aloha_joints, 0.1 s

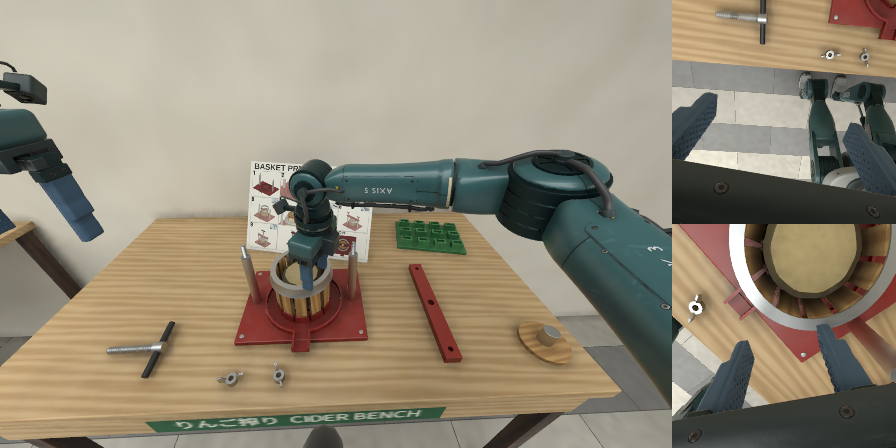R joints 99 8 -101 79 -80 81 5, 485 24 178, 2 3 -100, 90 -43 1, 56. L joints 129 67 -94 106 -64 115 37, 363 326 391, -1 -1 -100, -15 -99 1, 110. Torso joints 403. Base. Head -2 34. Camera 118 -4 550, 83 -3 -56, -4 -100 0
[2.245, 1.161, -1.647, 1.857, -1.122, 2.003, 0.641, 1.00, 1.722, 0.142, -1.756, 1.377, -1.402, 1.407, 0.082, 0.51, 0.403, 0.000, 0.000, 0.000, -0.042, 0.594]

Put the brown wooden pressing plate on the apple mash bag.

[2.244, 1.161, -1.648, 1.860, -1.123, 2.002, 0.643, 1.00, 1.729, 0.322, -1.784, 1.550, -1.422, 1.359, -0.008, 0.52, 0.404, 0.000, 0.000, 0.000, -0.043, 0.594]
